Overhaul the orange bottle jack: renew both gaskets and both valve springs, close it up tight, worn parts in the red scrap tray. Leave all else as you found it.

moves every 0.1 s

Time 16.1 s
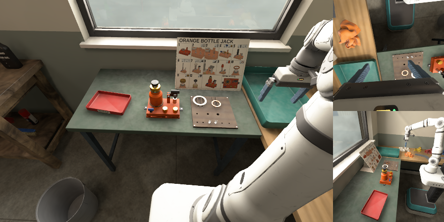C549 R604602351499600500400499508110e552517278

hold
B504500506
B514500520
B525501539
R499501504 B532501552
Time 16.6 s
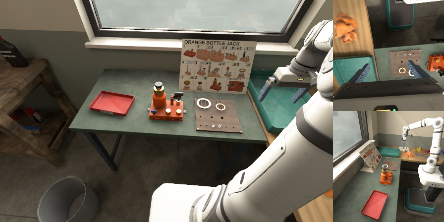C549 R604602351499600500400499508110e552517276

R499500501 B531501557
B523501551
B511501534
hold
hold
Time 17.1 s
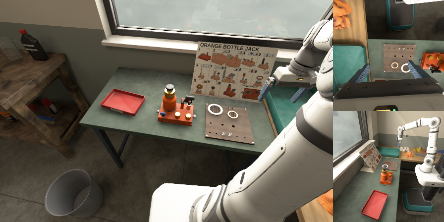C549 R604601351499600500400500508110e552517278

R501500499
hold
hold
hold
R493494503500500500460 B500500500
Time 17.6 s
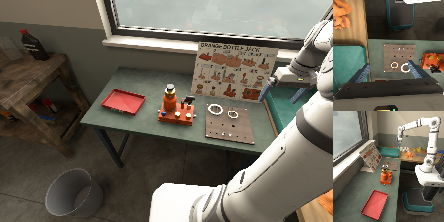C549 R604601351499600500400499508110e552517278

R485489508500500500460
R472489514500500500460
R461493519500500500460
R455497523500500500463
R453500524500501500500
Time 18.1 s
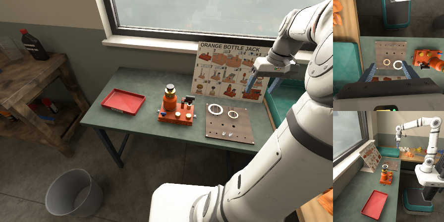C549 R586598360500600499400500508071e548516278

R453502524500505501500
R453503525501509501500
R453503525501512500500
R453504524501514500500
R453504524500516501500
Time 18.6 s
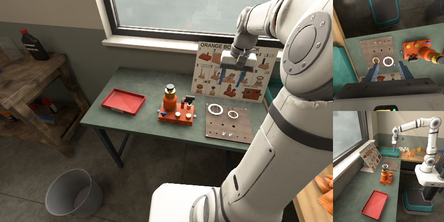C549 R561599373500600500404500528056e544517283

R453504524500516501500
R453504524500516501500
R453505524501515500500
R454505524501514500500
R454506524500513501500
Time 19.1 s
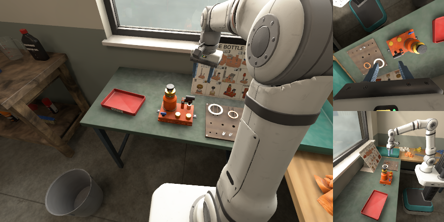C549 R535602386501600500415501553056e539520294

R454507524500509501500
R453508524
R454511523501501500500
R456514523
R461520521
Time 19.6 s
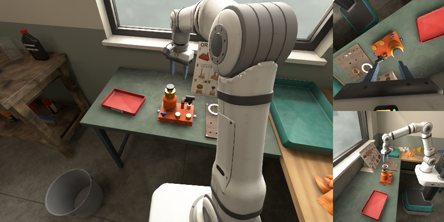C549 R511608398501600500419501558056e531526308

R468525517500500501500
R481526510
R492522504
R498513500
hold
